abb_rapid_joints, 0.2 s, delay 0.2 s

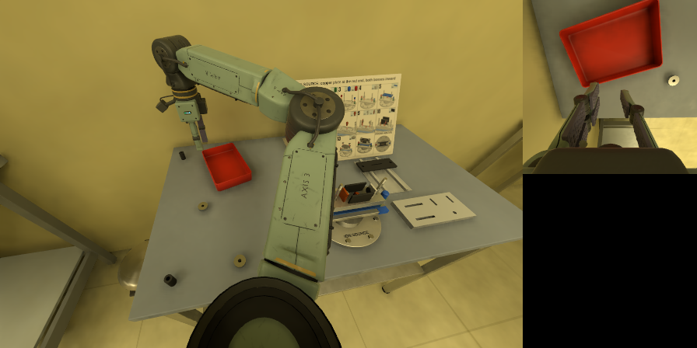R joints 20 112 -83 82 -68 100 -37, 727 223 979, -1 0 -100, -98 -20 1, 35. Torso joints 597. Base. Head 2 45. Camera 237 3 1328, 70 2 -71, 3 -100 0
MoveAbsJ [20.5,112.1,-83.1,82.3,-68.4,99.5,-36.6], vmax, fine, tool0;
g_MoveTo 35.0;
Set_torso [596.8];
Set_base [0.0,0.0,0.0];
Set_head [1.8,45.5];

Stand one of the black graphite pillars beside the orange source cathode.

MoveAbsJ [4.0,108.8,-89.4,63.5,-73.2,98.4,-41.1], vmax, fine, tool0;
Set_base [-0.1,-0.3,0.0];
